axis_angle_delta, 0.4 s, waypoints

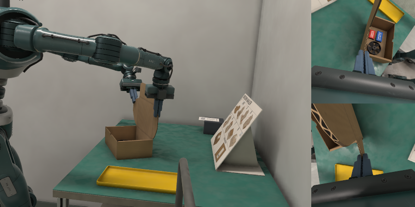R 575 -265 962, 1 12 -99, 97 -23 -2, 2. L 615 45 959, -6 -70 -71, -100 5 3, 2. Base. Camera -43 -1393 1251, 47 86 -19, 88 -46 6

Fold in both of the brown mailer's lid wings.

right position: -1.4 0.6 0.0; rotation: -0.03 -0.10 -0.99 14.3; gripper: 0.0
left position: -1.8 0.0 -0.1; rotation: 0.01 -0.09 1.00 15.0; gripper: 0.0
base: 0.0 0.0 0.0
